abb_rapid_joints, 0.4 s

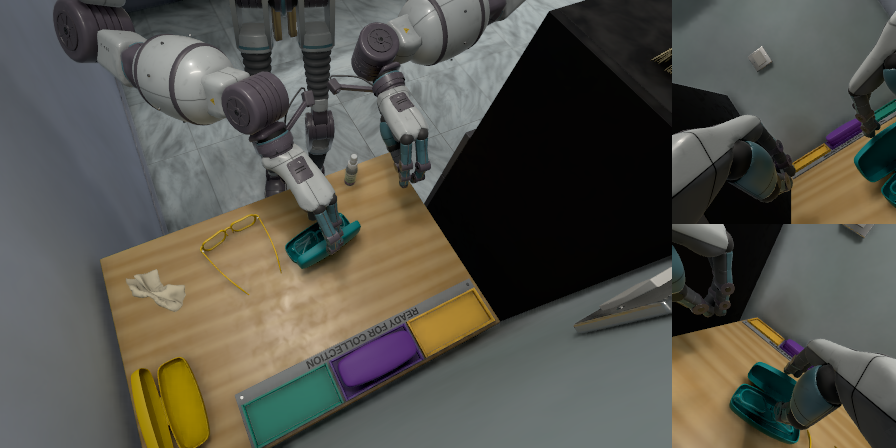R joints 28 25 -46 110 14 -62 24, 587 31 89, 13 7 -99, 86 49 14, 62, tips 22 45 153, 29 124 155, 6 131 154. L joints 24 51 -62 126 -36 -84 92, 530 222 135, 54 18 -82, -78 -27 -57, 0, tips 21 -50 153, 34 -63 155, 9 -63 154. Torso joints 562. Base. Camera 908 -6 743, -42 10 -90, 11 99 6
T_ROB_R: MoveAbsJ [28.2,24.8,-46.4,109.9,14.4,-62.2,24.4], vmax, fine, tool0;
T_ROB_R: g_MoveTo 61.9;
T_ROB_R: Set_thumb [21.8,45.1,152.8];
T_ROB_R: Set_index [29.4,124.4,155.2];
T_ROB_R: Set_middle [6.3,130.5,154.4];
T_ROB_L: MoveAbsJ [23.9,50.5,-62.1,126.1,-36.0,-83.7,92.2], vmax, fine, tool0;
T_ROB_L: g_MoveTo 0.0;
T_ROB_L: Set_thumb [21.4,-50.1,152.8];
T_ROB_L: Set_index [33.7,-63.3,154.6];
T_ROB_L: Set_middle [8.7,-63.3,154.0];
Set_torso [562.1];
Set_base [0.0,0.0,0.0];

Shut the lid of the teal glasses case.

T_ROB_R: MoveAbsJ [26.1,26.5,-46.0,112.6,13.7,-62.2,25.0], vmax, fine, tool0;
T_ROB_R: g_MoveTo 67.2;
T_ROB_R: Set_thumb [21.8,44.3,152.8];
T_ROB_R: Set_index [30.4,135.3,151.6];
T_ROB_R: Set_middle [6.3,130.7,154.3];
T_ROB_L: Set_thumb [21.5,-52.0,152.4];
T_ROB_L: Set_index [33.4,-62.1,154.2];
T_ROB_L: Set_middle [8.9,-61.9,153.7];
Set_base [-0.1,0.1,0.0];
